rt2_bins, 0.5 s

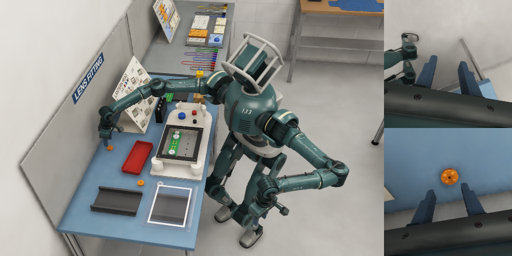R 607 -489 55, 10 -12 -99, 75 66 -1, 45. L 399 422 173, 1 -1 -100, 100 -1 1, 38. Base. Camera 1060 840 1364, -45 -58 -68, -77 63 -2

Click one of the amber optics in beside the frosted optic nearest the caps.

0 131 132 108 128 128 128 150 128 128 128 128 128 128 167 128 128 128
